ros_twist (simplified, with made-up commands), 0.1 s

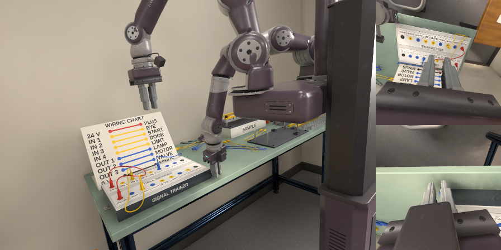R 276 165 843, 14 -12 -98, -12 98 -13, 14. L 300 406 1173, 1 -1 -100, 0 100 -1, 18. Base. Camera -327 679 1240, 81 -54 -22, -57 -81 -12

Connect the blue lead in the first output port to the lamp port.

right_twist: {linear: {x: -0.001, y: -0.001, z: -0.018}, angular: {x: 0.00, y: 0.00, z: 0.00}}
right_gripper: {position: 0.014}
left_twist: {linear: {x: 0.000, y: 0.000, z: 0.000}, angular: {x: 0.00, y: 0.00, z: 0.00}}
left_gripper: {position: 0.018}
cmd_vel: {linear: {x: 0.000, y: 0.000}, angular: {z: 0.00}}
